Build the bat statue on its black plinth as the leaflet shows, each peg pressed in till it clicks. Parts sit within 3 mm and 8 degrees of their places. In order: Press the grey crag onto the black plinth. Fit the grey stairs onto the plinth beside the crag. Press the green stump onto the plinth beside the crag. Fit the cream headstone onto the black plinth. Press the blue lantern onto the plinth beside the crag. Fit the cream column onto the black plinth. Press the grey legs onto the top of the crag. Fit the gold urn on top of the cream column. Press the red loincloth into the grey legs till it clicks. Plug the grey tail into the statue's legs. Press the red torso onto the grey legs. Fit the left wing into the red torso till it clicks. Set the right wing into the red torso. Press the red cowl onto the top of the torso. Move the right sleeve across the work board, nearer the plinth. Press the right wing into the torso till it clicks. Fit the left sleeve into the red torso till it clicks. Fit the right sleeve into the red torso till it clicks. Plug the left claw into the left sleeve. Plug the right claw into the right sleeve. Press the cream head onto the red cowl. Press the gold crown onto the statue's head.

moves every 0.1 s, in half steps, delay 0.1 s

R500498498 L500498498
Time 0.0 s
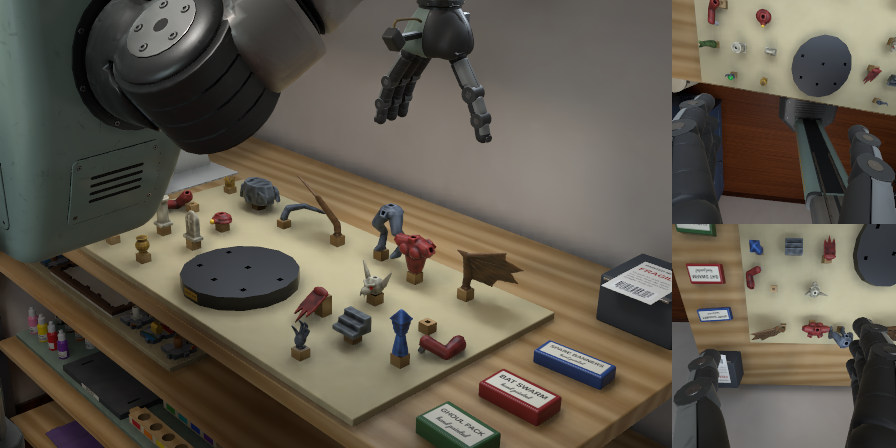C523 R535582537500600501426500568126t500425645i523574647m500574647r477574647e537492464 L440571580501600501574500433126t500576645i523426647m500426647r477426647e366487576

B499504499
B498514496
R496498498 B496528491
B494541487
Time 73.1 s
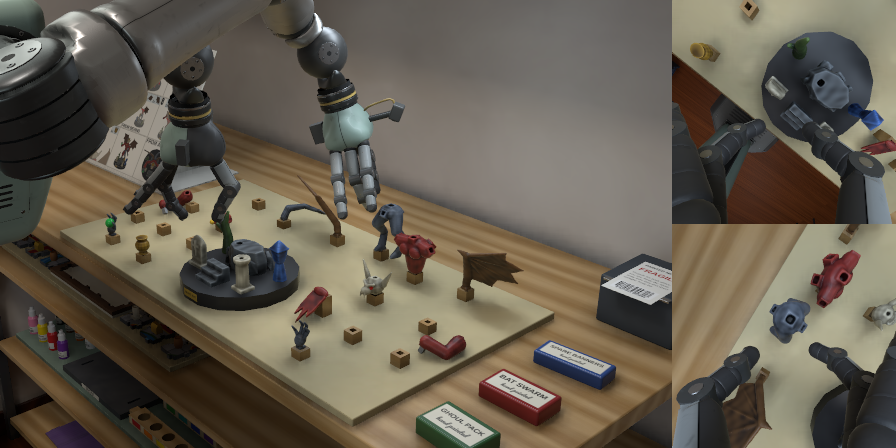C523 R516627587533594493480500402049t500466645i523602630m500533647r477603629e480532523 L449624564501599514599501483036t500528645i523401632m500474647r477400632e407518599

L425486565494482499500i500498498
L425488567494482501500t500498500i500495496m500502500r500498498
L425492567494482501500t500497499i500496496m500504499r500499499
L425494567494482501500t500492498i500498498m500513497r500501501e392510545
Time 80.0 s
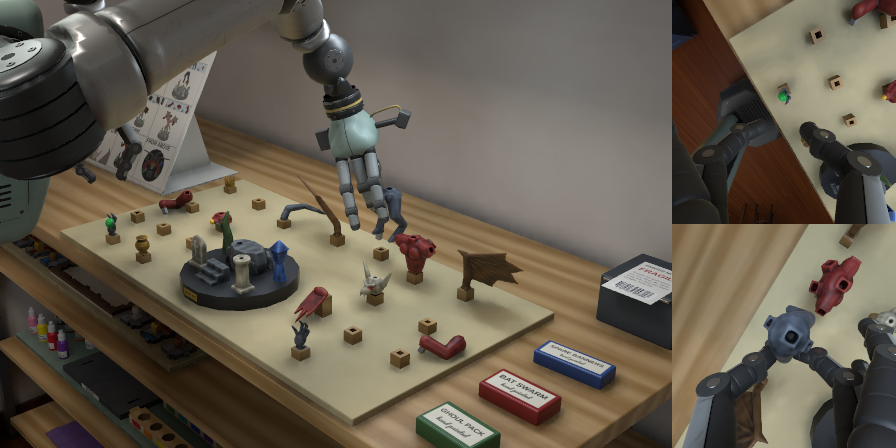C523 R517628585533594495480502402011t500485644i523578645m500514646r477578645e484533520 L408624602500600501598500519031t500525645i523397629m500476647r477397629e343528626

R418470471498500500500
R410474470e480462498
R406478471e470458503
R406482471498500500500e462458506
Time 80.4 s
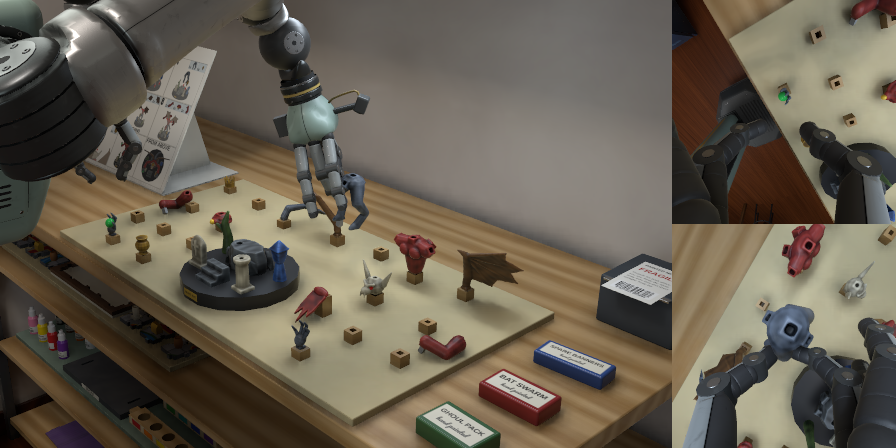C523 R500621580533594495480501402010t500485644i523578645m500513646r477578645e483524517 L408624602500600501598500519031t500525645i523397629m500476647r477397629e343528626

R406484469496500500500e459462509
R410490470e467476510
R416494471498502500500e471484511
R425498474e463482512
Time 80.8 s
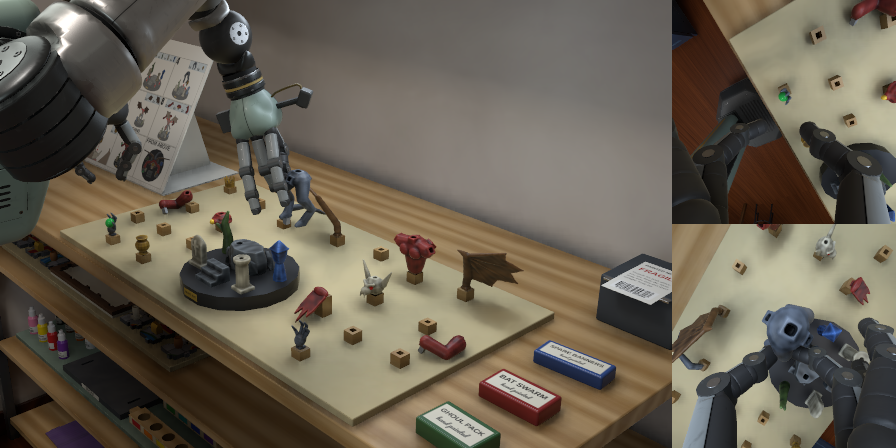C523 R479618574534594493481500402010t500485644i523578645m500513646r477578645e475515517 L407624602500600501598500519031t500525645i523397629m500476647r477397629e343528626

R437502479498500500500e463484512
R452506483
R469512490
R485512494
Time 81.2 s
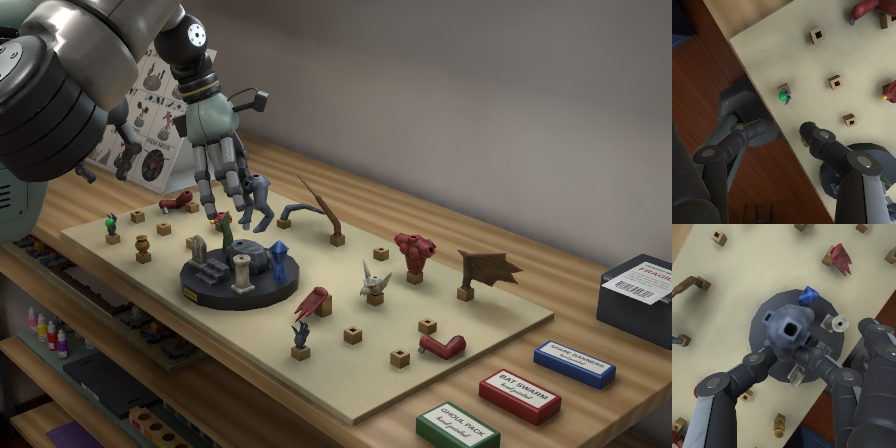C523 R465619570534594492480499402010t500485644i523578645m500513646r477578645e469512520 L407624602500600501598500519031t500525645i523397629m500476647r477397629e343528626

R495506494
hold
hold
hold
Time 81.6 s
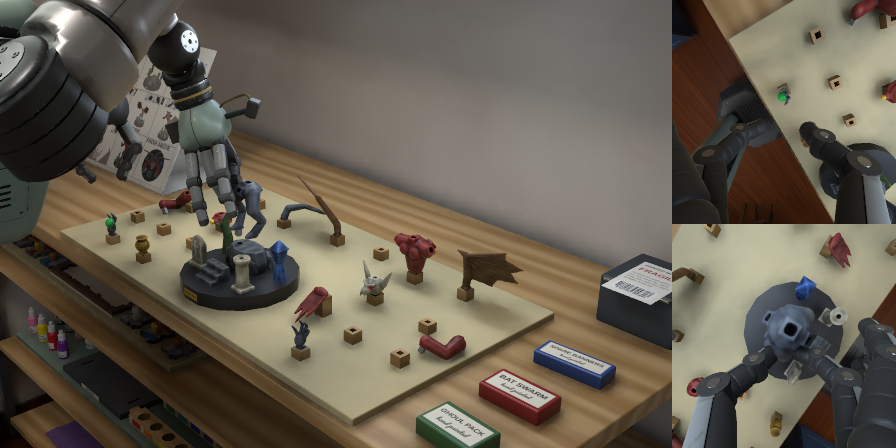C523 R463621570534594492480499402010t500485644i523578645m500513646r477578645e469513521 L408624602500600501598500519031t500525645i523397629m500476647r477397629e343528626

hold
hold
R500500498
hold
hold
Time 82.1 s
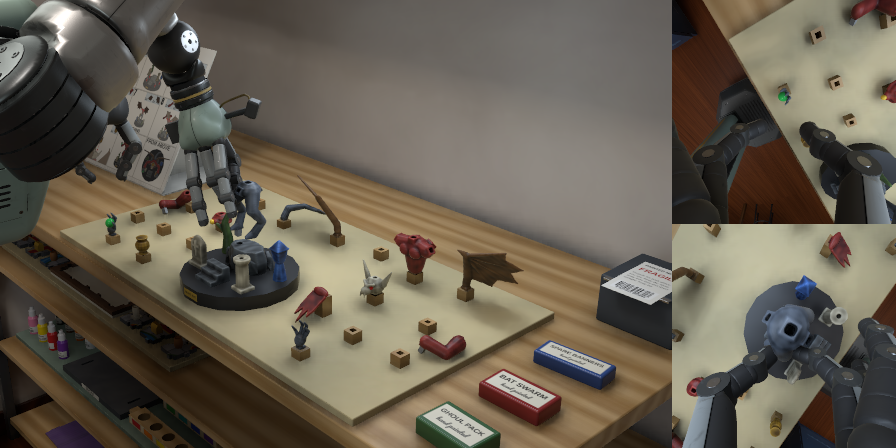C523 R463621570534594492480499402010t500485644i523578645m500513646r477578645e469513521 L408624602500600501598500519031t500525645i523397629m500476647r477397629e343528626

hold
R496504498495504489500
R492512501490508481500
R492510503492506487500
R498506500
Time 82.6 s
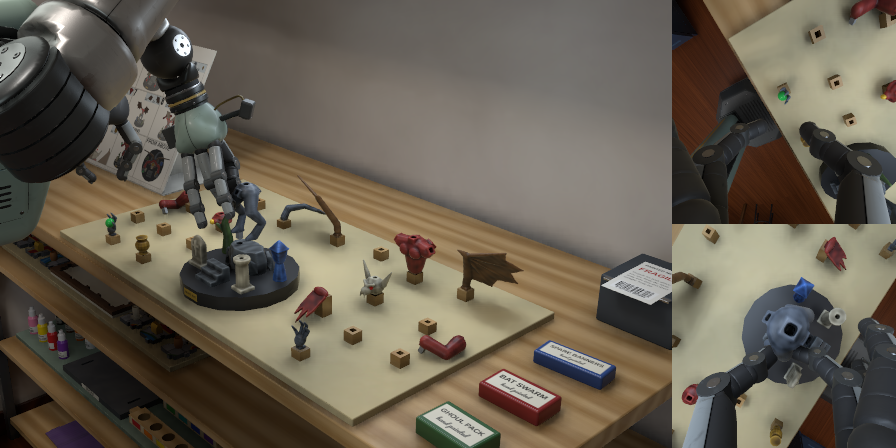C523 R463622570540591487477496403010t500485644i523578645m500513646r477578645e462515525 L408624602500600502598500519031t500525645i523397629m500476647r477397629e343528626

R502504496
R501504494
R502504496
hold
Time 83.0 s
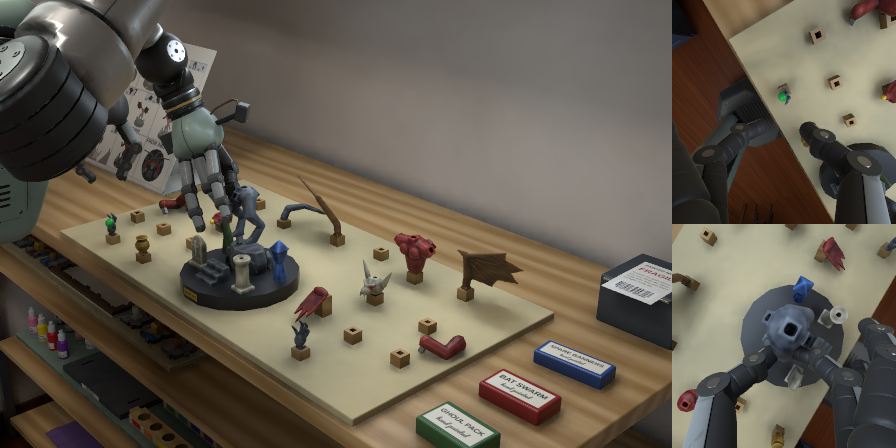C523 R462624570541590486476496403010t500485644i523578645m500513646r477578645e461517527 L408624602500600502598500519031t500525645i523397629m500476647r477397629e343528626

R498500498
hold
hold
hold
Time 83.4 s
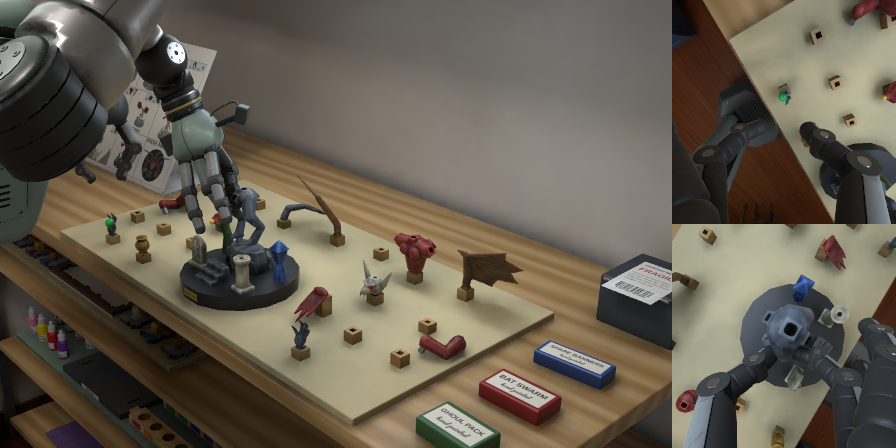C523 R462624570541590486476496403010t500485644i523578645m500513646r477578645e461517527 L407624602500600501598500519031t500525645i523397629m500476647r477397629e343528626

R500506496
R500512496
R500514498
R500514496
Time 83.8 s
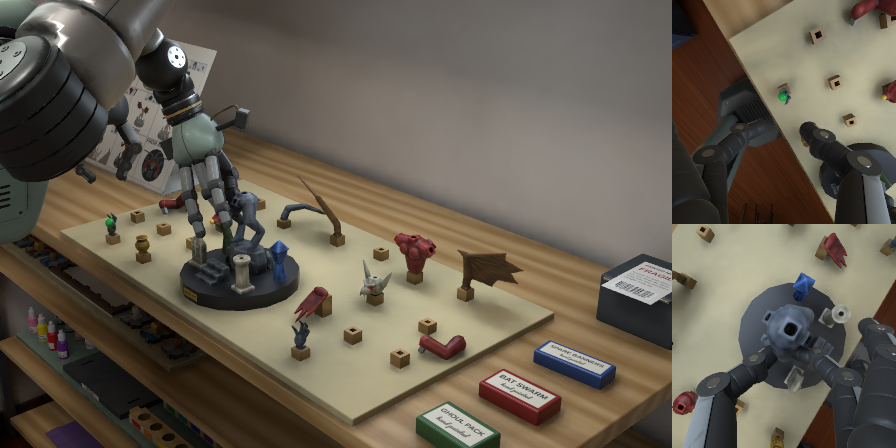C523 R462626570541590486476496403010t500485644i523578645m500513646r477578645e461518527 L408624602500600501598500519031t500525645i523397629m500476647r477397629e343528626

R499514494
R499518494
R499518494
R499516494
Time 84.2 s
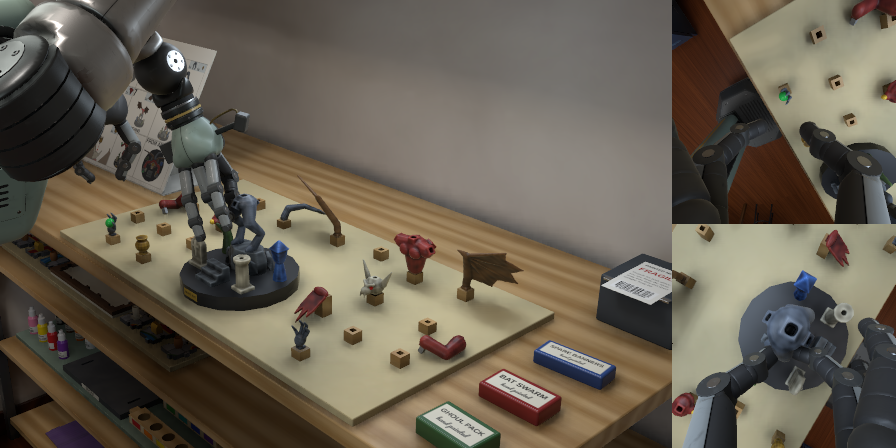C523 R462627570542590486476497403009t500486643i523578645m500513646r477578645e461519528 L407624602500600502598500519031t500525645i523397629m500476647r477397629e343528626

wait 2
R499508494
R500502496
R500496496
R500492496
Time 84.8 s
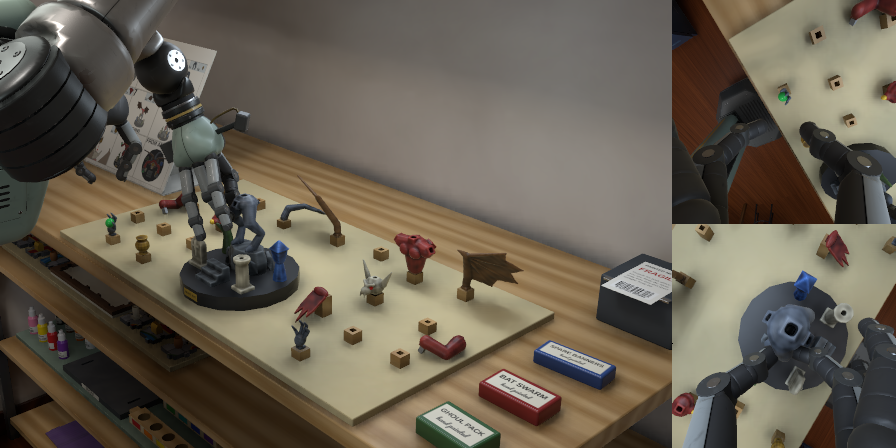C523 R462627570541590486476496403009t500486643i523578645m500513646r477578645e461519528 L408624602500600501598500519031t500525645i523397629m500476647r477397629e343528626

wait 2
R500496496t500523488m500465478
R498496496t500508497m500487495
R492484499t500499500m500500501
R486468502500498500500m500501500
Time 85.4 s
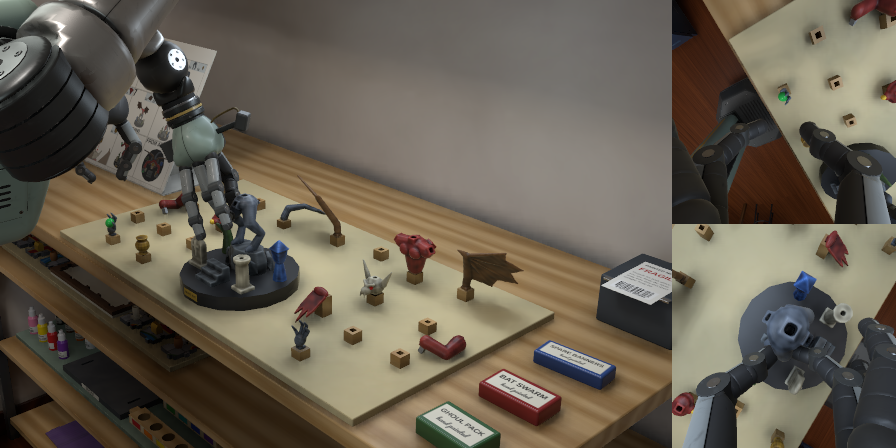C523 R462627570541590486476496403010t500485644i523578645m500513646r477578645e461519528 L408624602500600501598500519031t500525645i523397629m500476647r477397629e343528626

R482446502498496504500t500500499
R486436500495492509500t500498500i500503499m500502499r500503499e486456480
R513442490492484515500t500493501i500512494m500507500r500513493e506452465
R538454480489478523500t500489501i500514492m500510500r500514492
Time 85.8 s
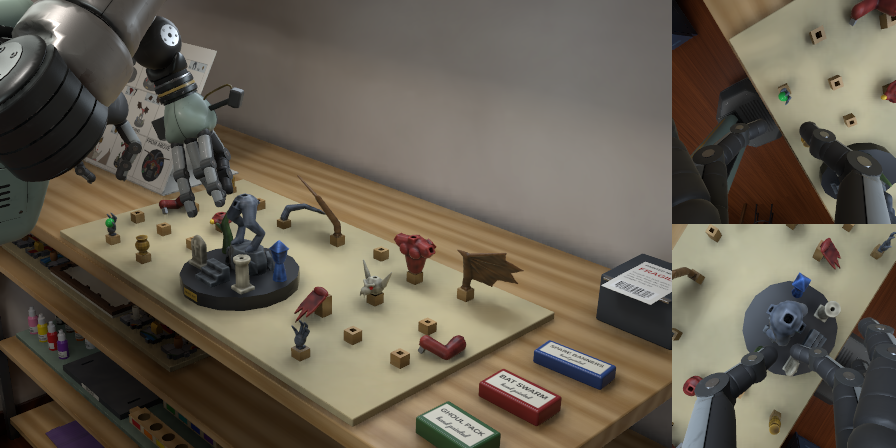C523 R459617571539591486480493402012t500484643i523578645m500514646r477579645e459512525 L407624602500600501598500519031t500525645i523397629m500476647r477397629e343528626

R555472470487476526500t500486501i500514492m500512501r500513491
R560484465489476525500t500486501i500513491m500513501r500512491
R558494465491476527500i500511492m500510500r500510492
R558500465493474527500r500507495
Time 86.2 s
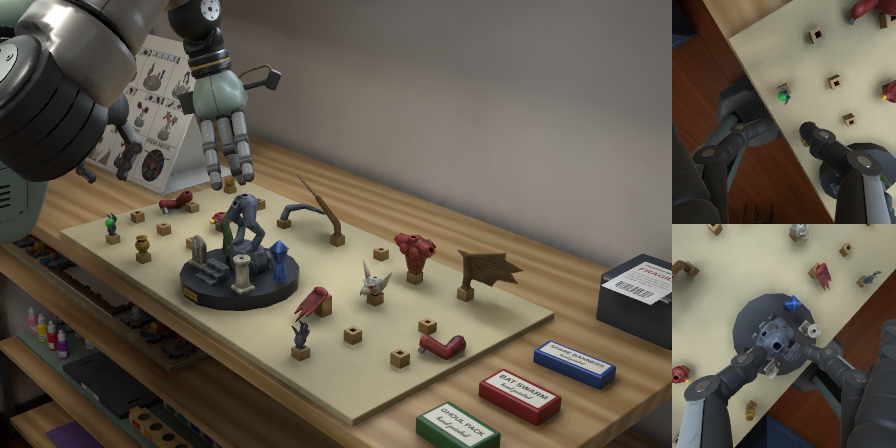C523 R469610566525595483499483401037t500472645i523596635m500526647r477594635e470506514 L408624602500600501598500519031t500525645i523397629m500476647r477397629e343528626

R558506465493474525500m500503500r500504497
R558512465493474525500t500502500i500503497m500498500r500502498
R556516465495474527500t500504499i500502498m500494499r500500499
R556520463497474527500t500512497i500499501m500482495r500496503e556530465
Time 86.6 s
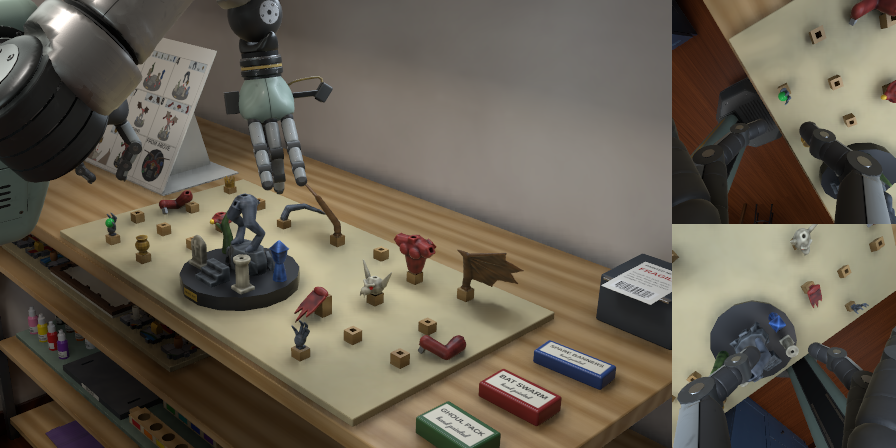C523 R482611558509598481522479405048t500467645i523601631m500532647r477602630e481506504 L407624602500600501598500519031t500525645i523397629m500476647r477397629e343528626

R554526464499474526500t500502500i500502498m500499500r500501499e565546466
R550534460499474526500i500503497r500501500e557548471
R546542460501474526500r500502499e544544477
R540550461503474526500i500504496r500501499e542552479
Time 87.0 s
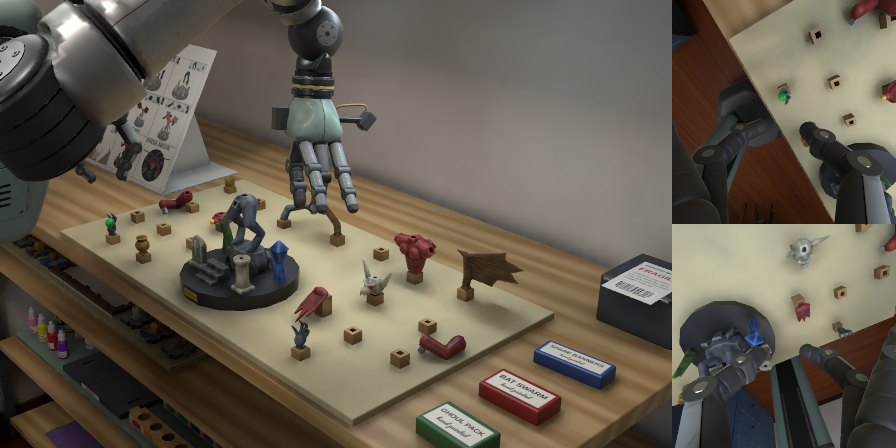C523 R493617551493598480545485412036t500472644i523600632m500525646r477602630e494514497 L408624602500600502598500519031t500525645i523397629m500476647r477397629e343528626

R528556465503476524500e540558483
R518562468503480522500t500499500e537564490
R507558475504484518500r500503497e528554495
R498548482503488512500r500504496e516538498
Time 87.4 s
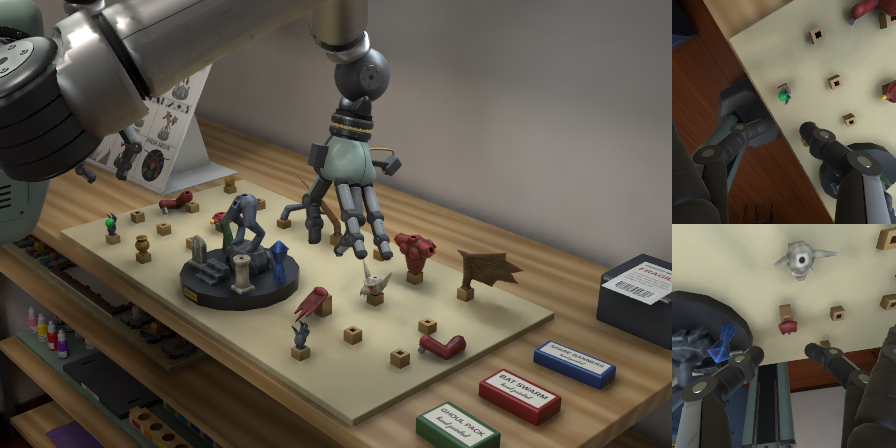C523 R500630543479595479562496421041t500470645i523600632m500529646r477599632e503526492 L408623602500600502598500519031t500525645i523397629m500476647r477397629e343528626

R495524489501494506500r500504496
R495506494
hold
hold
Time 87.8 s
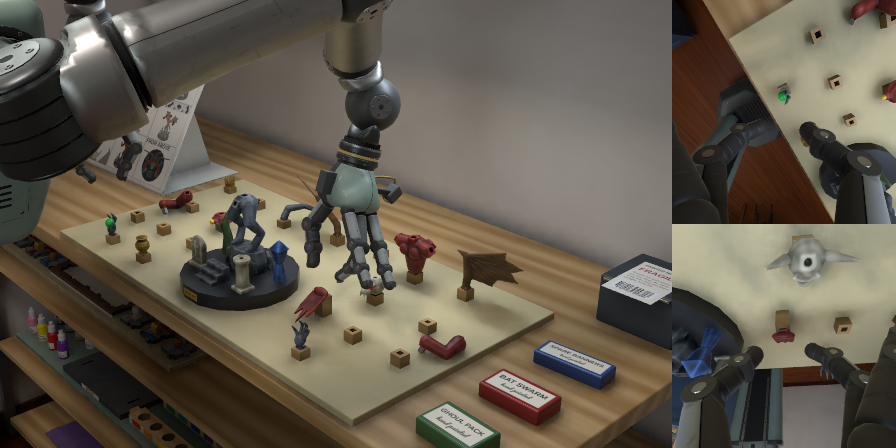C523 R500636541474594478566501425041t500470645i523600632m500529646r477599632e505531491 L408624602500600502598500519031t500525645i523397629m500476647r477397629e343528626

L512490483504500500500
L526486467508500501500
L542502447510500503500
L553524434515500504500e637476482
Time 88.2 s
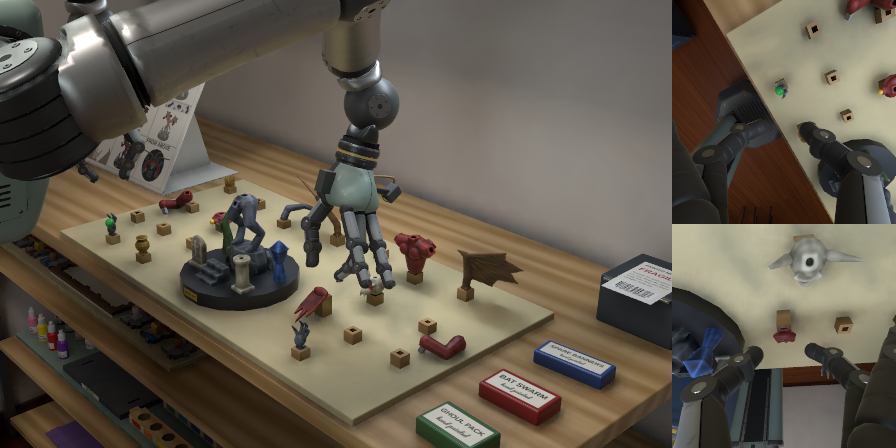C523 R499636541474594478566501425041t500470645i523600632m500529646r477599632e505531492 L410622599500600504598499519031t500525645i523397629m500476647r477397629e348525626

L555540433515500504500e650488473
L549548440514500502500e641506468
Rr500504496 L533550458510500501500e607520472
L517542476508500499500
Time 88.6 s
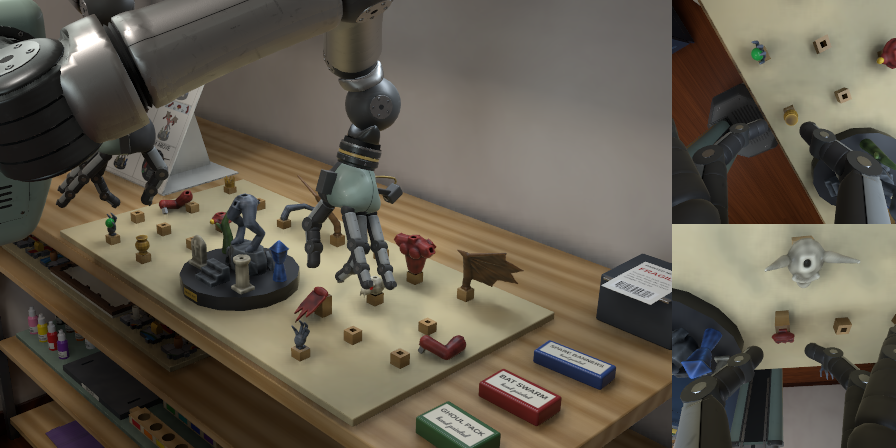C523 R500637541474594478566501425041t500470645i523600632m500529646r477599632e505531492 L422630586497599515598500520031t500525645i523397629m500476647r477398629e379523620

L505522491
L500506498
Rr500504496
hold
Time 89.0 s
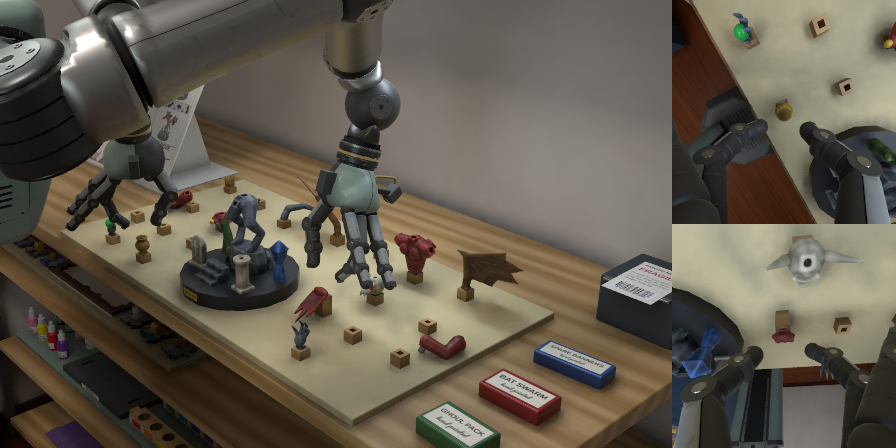C523 R500636541474594478566501425041t500470645i523600632m500529646r477599633e505531491 L424636583497598519598499520031t500525645i523397629m500476647r477398629e388526617

hold
Rr500504496
hold
L498498500
Rr500504496
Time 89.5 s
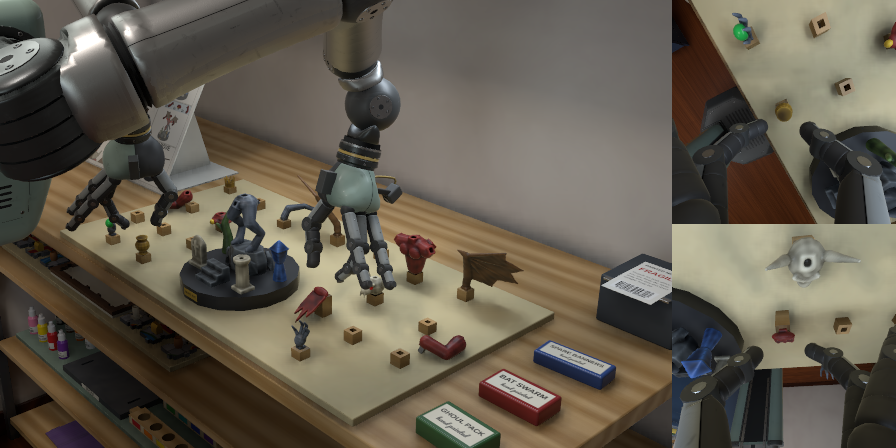C523 R500637541474594478566501425041t500470645i523600632m500529646r477598633e505531491 L424636583497598519598499520031t500525645i523397629m500476647r477398629e388526617

hold
hold
L498514500
Rr500504496 L498528502
L496530504
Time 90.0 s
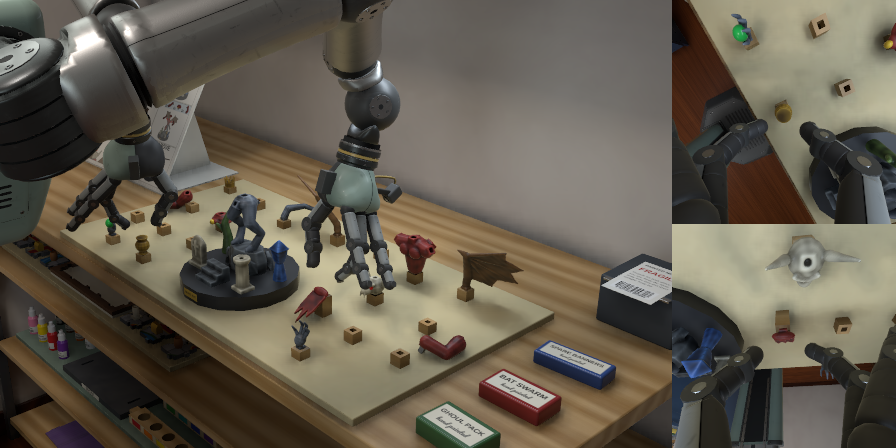C523 R500636541474594478566501425041t500470645i523600632m500529646r477598633e505531491 L424637584497598519598499520031t500525645i523397629m500476647r477398629e388527618

L496526504502500500500
L496522502
Rr500504496 L498514500
L498506500
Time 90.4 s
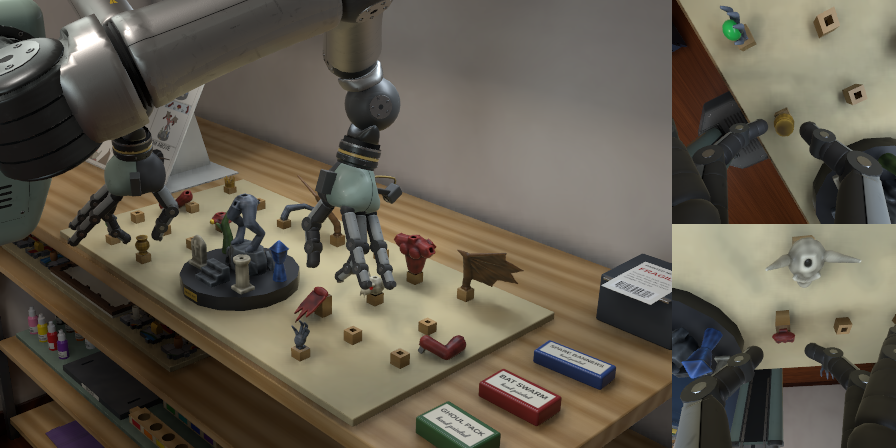C523 R500637541474594478566501425041t500470645i523600632m500529646r477598633e505531491 L424644585497598519598499520031t500525645i523397629m500476647r477398629e390531618

hold
hold
Rr500504496 Lt500499500m500502500
Lt500496500m500505500
hold
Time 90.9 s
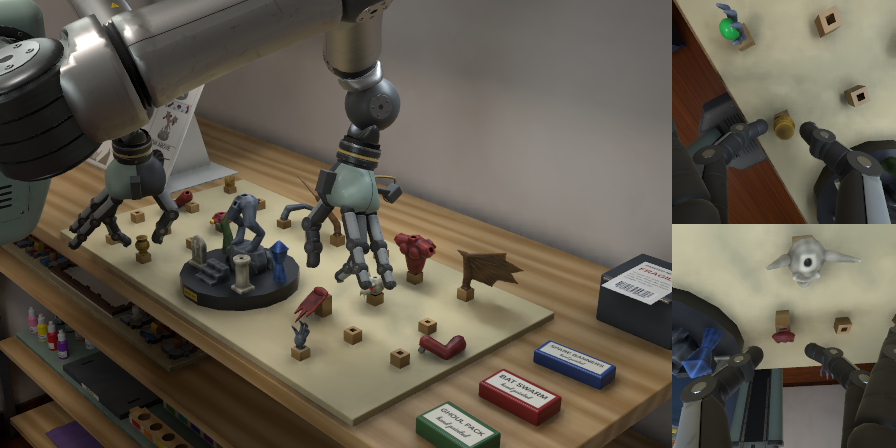C523 R500636541474594478566501425041t500470645i523600632m500529646r477597634e505531491 L424645585497598519598499519030t500525645i523397629m500477647r477398629e390532619

Lt500496500m500505500
Rr500504497 Lt500496500m500505500
L500500498t500496500m500505500
Lt500496500m500505500
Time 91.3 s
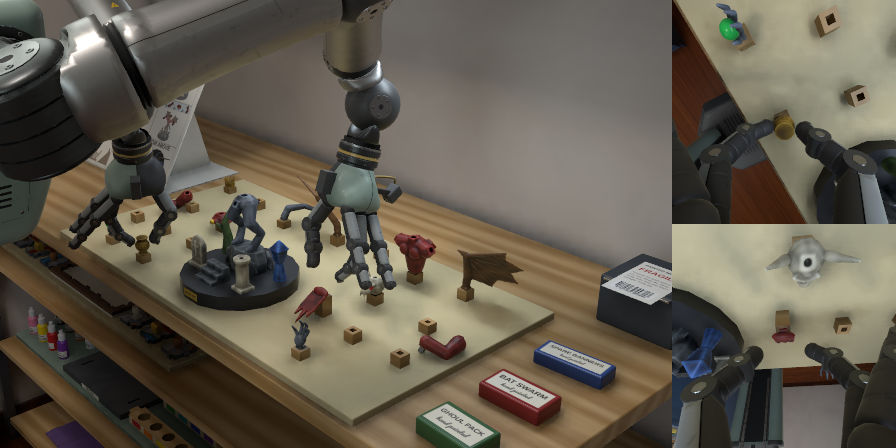C523 R500636541474594478566501425041t500470645i523600632m500529646r477598633e505531491 L424645585497598519598499520020t500520645i523397629m500483647r477398629e390532619

Rr500504496 Lt500496500m500502500
Lt500496501m500499500
Rr500504497 Lt500490496i500503502m500519492r500502502
Rr500502498 Lt500478489i500506505m500536479r500506505
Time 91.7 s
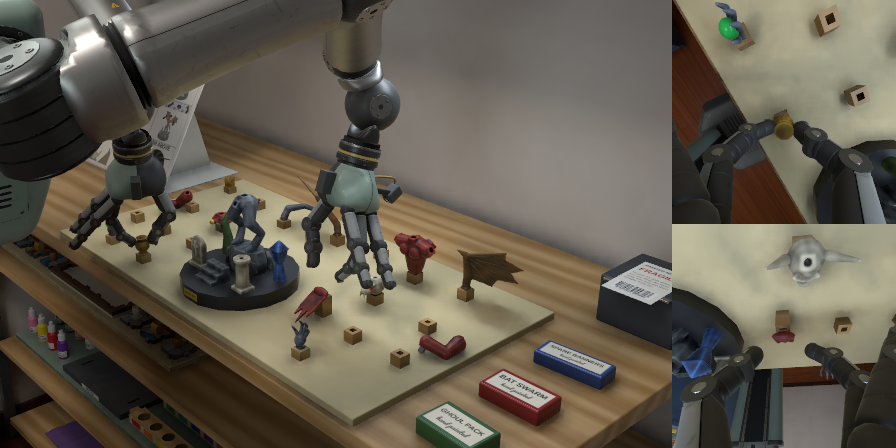C523 R500636541474594478566501425041t500470645i523600632m500529646r477599632e505531491 L424645585497598519598499520016t500517645i523397629m500483647r477398629e390532619

Rr500504497 Lt500470481i500506505m500546466
Lt500471482i500506505m500544468r500506505
Rr500501499 Lt500471483i500506505m500545468r500506505
L500498498500500500500i500507505r500506505
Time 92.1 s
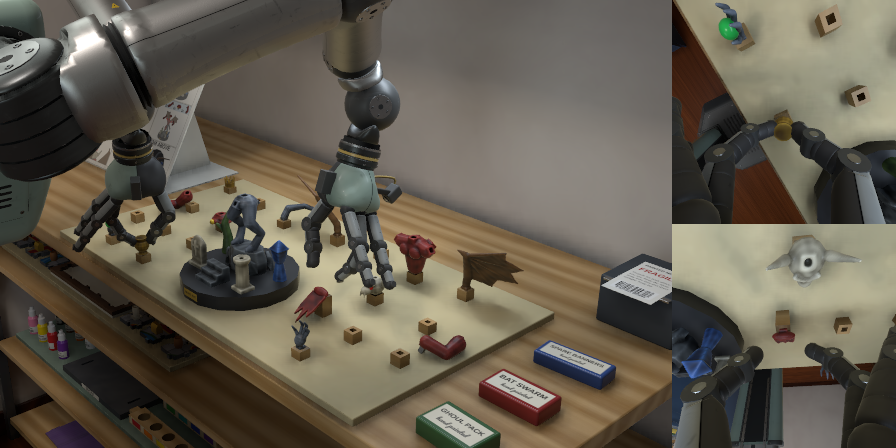C523 R500637541474594478566501425041t500470645i523600632m500529646r477602629e505531491 L424645585497598519598499519010t500514644i523404635m500487646r477404634e390532619

Rr500501499 Li500507504r500507505
Li500507504
L498496498i500507504
L498486498i500507504r500502501
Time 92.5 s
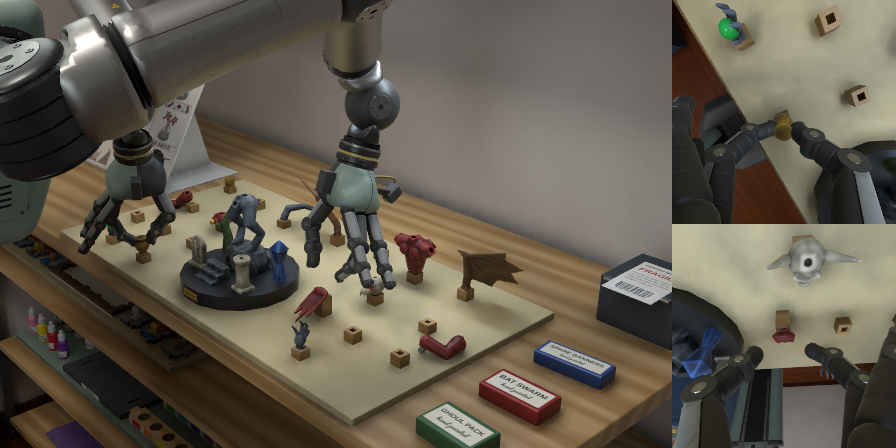C523 R500637541474594478566501425041t500470645i523600632m500529646r477601631e505531491 L424645585497598519598500519010t500514644i523413640m500487646r477411640e391532618

L500474498i500507504r500502501
L502456496i500506503r500503502
L505444491r500503502
L520438482
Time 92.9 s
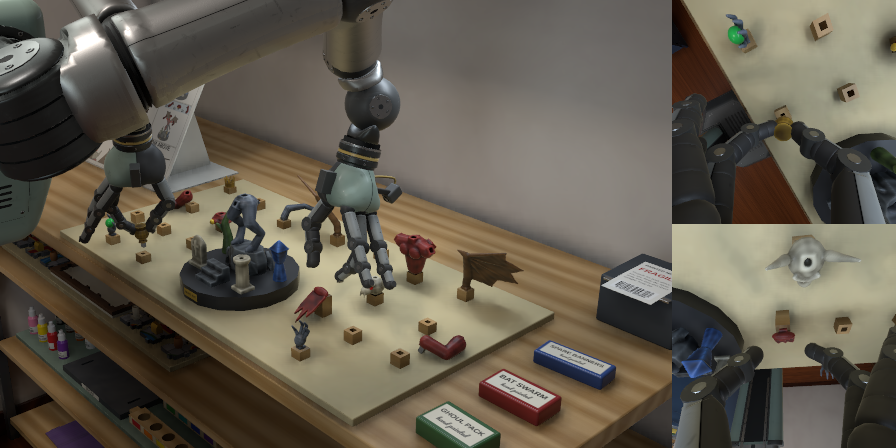C523 R500636541474594478566501425041t500470645i523600632m500529646r477601631e505531491 L424638585497598519598499519010t500514644i523420644m500487646r477413641e389529618

L539434467500500502500i500502500r500501500e522450465
L555440451498500502500e542434441
L568448442e551444434
L575456437500500502500r500503501
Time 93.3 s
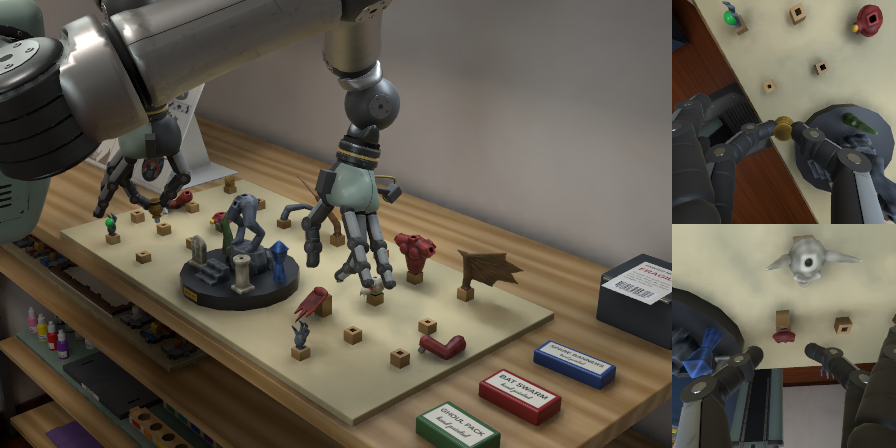C523 R500636541474594478566501425041t500470645i523600632m500529646r477601631e505531491 L434625577496598519598500520010t500514644i523423645m500487646r477416642e392517610

L577464435
L577474433r500505502
L577484433498500500500r500505502
L575494435
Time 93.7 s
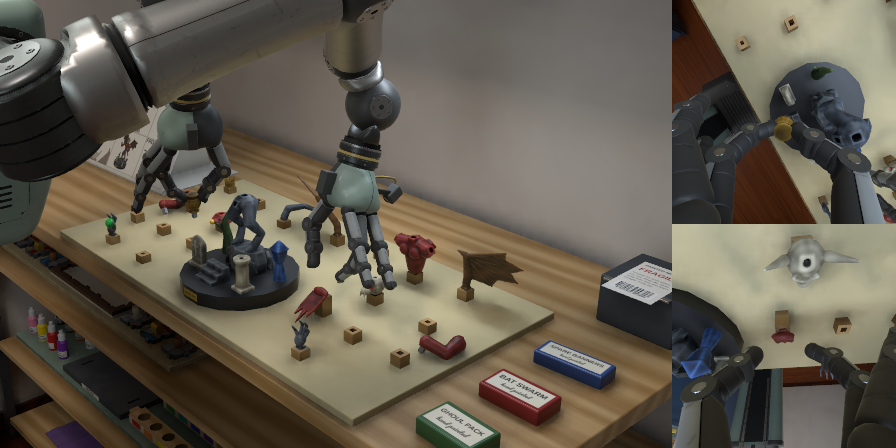C523 R500637541474594478566501425041t500470645i523600632m500529646r477601631e505531491 L451618562495598519598501520010t500514644i523423645m500487646r477420644e406513596

L570506442e559514433
L557520451500500500500e549518440
L540528463
L522530479
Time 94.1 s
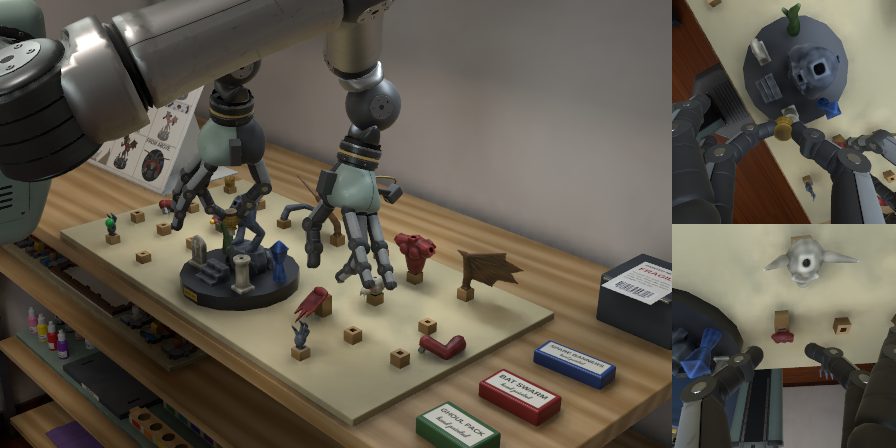C523 R500637541474594478566501425041t500470645i523600632m500529646r477601631e505531491 L466621550494598518598503520010t500514644i523423645m500487646r477422645e419516581

L509528493
L500516498
L496504500
hold
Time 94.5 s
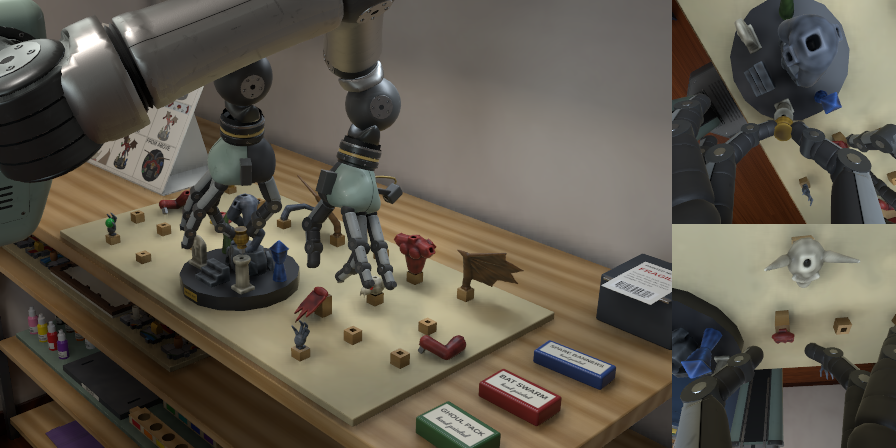C523 R500637541474594478566501425041t500470645i523600632m500529646r477601631e505531491 L468626548494598518598502520010t500514644i523423645m500487646r477422645e423520578

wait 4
L496498500
hold
hold
L498500500498500502500
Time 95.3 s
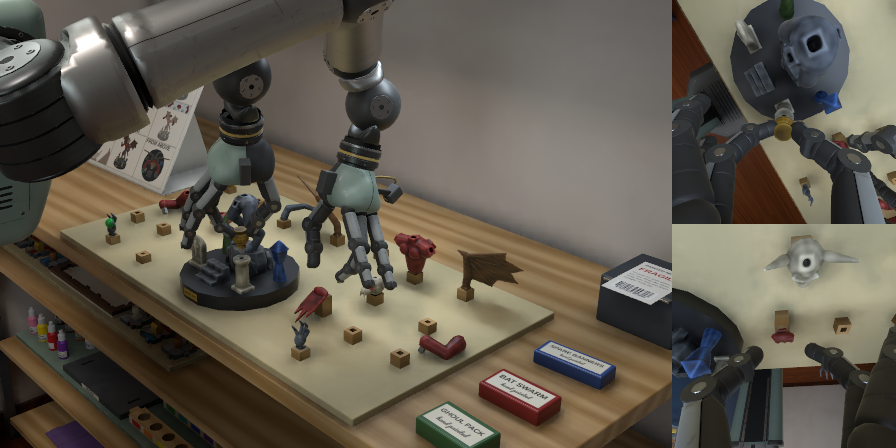C523 R500637541474594478566501425041t500470645i523600632m500529646r477601631e505531491 L468626548494598518598502520010t500514644i523423645m500487646r477422645e423520578

L498504500496500504500
L496506500
L496506500
L496504500
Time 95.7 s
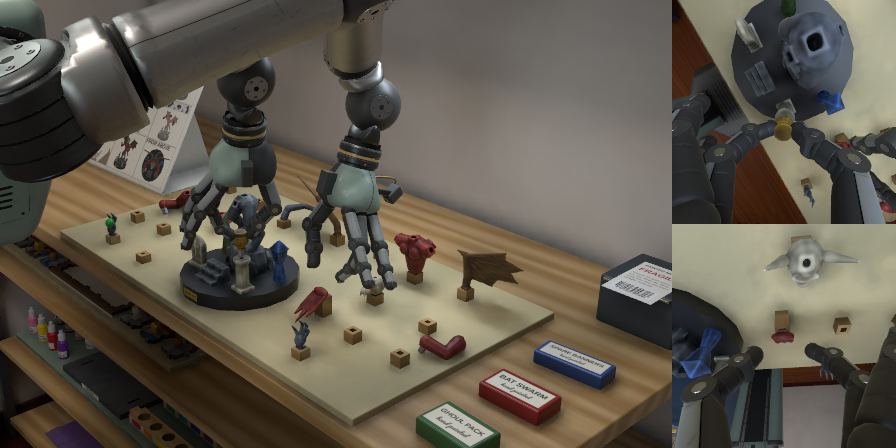C523 R500637541474594478566501425041t500470645i523600632m500529646r477601631e505531491 L468627548492598517598504520010t500514644i523423645m500487646r477422645e423521579

L498504500
L498504500
hold
L496502500
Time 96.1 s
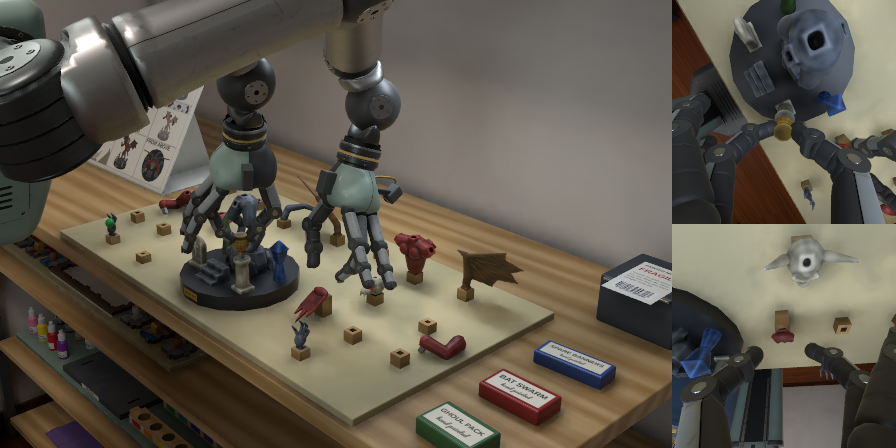C523 R500637541474594478566501425041t500470645i523600632m500529646r477601631e505531491 L468628548492598517598504520010t500514644i523423645m500487646r477422645e423522579

hold
hold
hold
L498502500
L496506500
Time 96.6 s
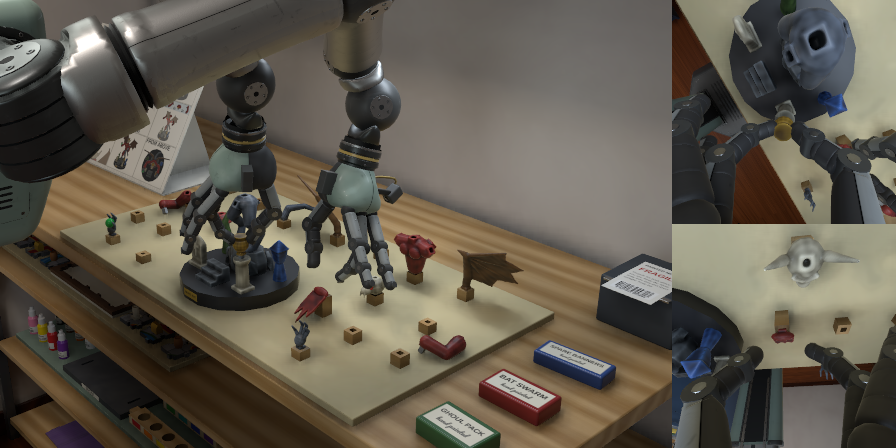C523 R500637541474594478566501425041t500470645i523600632m500529646r477601631e505531491 L468628548492598517598504520010t500514644i523423645m500487646r477422645e424522579

L496510500
L496514500
L494516501
L494520501
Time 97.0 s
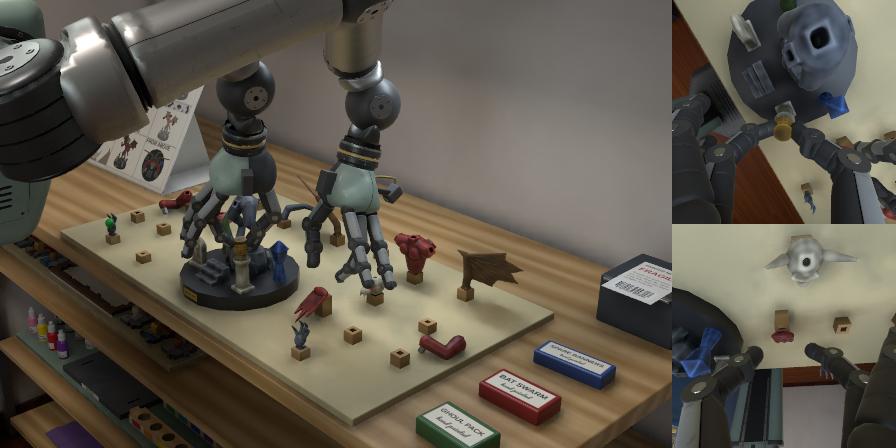C523 R500636541474594478566501425041t500470645i523600632m500529646r477601631e505531491 L468630548493598517598504520010t500514643i523423645m500487646r477422645e424523579

L494518501500500502500
hold
hold
L494510501
L496502500
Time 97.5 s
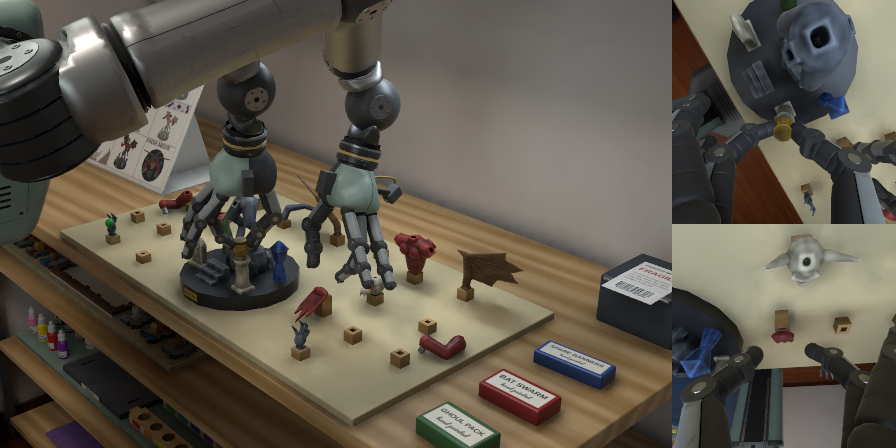C523 R500637541474594478566501425041t500470645i523600632m500529646r477601631e505531492 L468630548492598517598504520009t500514643i523423645m500487645r477422645e424523579

L496496500
L498492500
hold
L496492500
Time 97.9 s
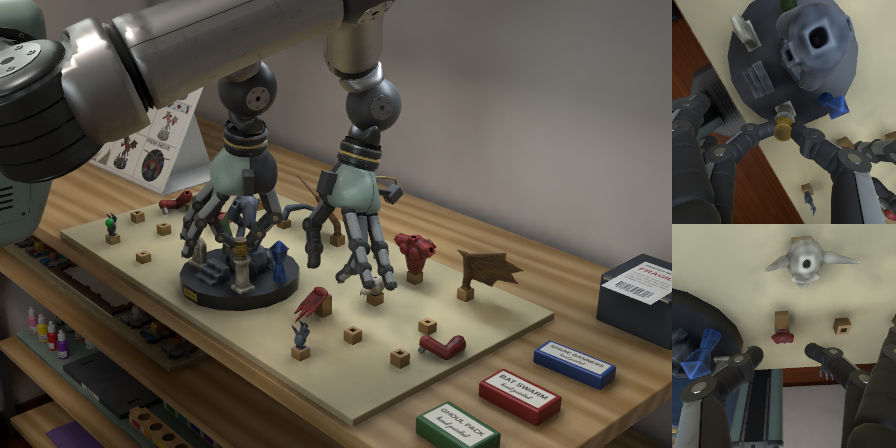C523 R500637541474594478566501425041t500470645i523600632m500529646r477601631e505531491 L468630548491598517598505520010t500514643i523423645m500487646r477422645e424523578

hold
L498492500
R496502498 Lt500478488m500536478
R494512497e506520501 L498496500t500492497m500514495
R490524497500500498500e512534499 L496498500t500501500m500501500
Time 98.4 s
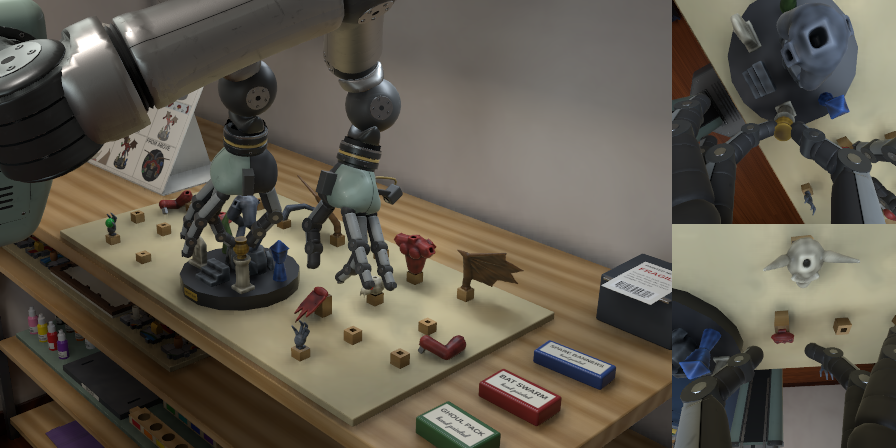C523 R500637541474594478566501425041t500470645i523600632m500529646r477601631e505531491 L468629548492598517598505520010t500514643i523423645m500487646r477422645e424523578

R489528495 Lm500499500
R491526495 Lt500500499
R492520497500500498500 Lt500500499m500500499
R492516497 Lt500502500i500497499m500497500r500497499
